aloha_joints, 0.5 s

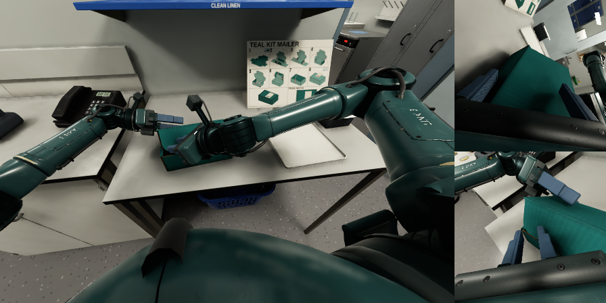R joints 93 38 -100 130 -150 49 73, 438 25 125, 60 62 -50, 72 -69 0, 25. L joints 70 27 -71 60 -37 65 -36, 569 14 101, -9 -96 -27, -69 -14 71, 110. Torso joints 307. Base. Head -17 46. Camera 106 -23 415, 66 -20 -72, -29 -96 0
[1.217, 0.464, -1.238, 1.051, -0.653, 1.138, -0.620, 1.00, 1.627, 0.657, -1.750, 2.273, -2.615, 0.850, 1.267, 0.23, 0.307, 0.000, 0.000, 0.000, -0.291, 0.804]

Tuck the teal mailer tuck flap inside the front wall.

[1.218, 0.466, -1.241, 1.057, -0.654, 1.134, -0.612, 1.00, 1.608, 0.663, -1.756, 2.242, -2.625, 0.823, 1.249, 0.23, 0.306, 0.000, 0.000, 0.000, -0.289, 0.802]
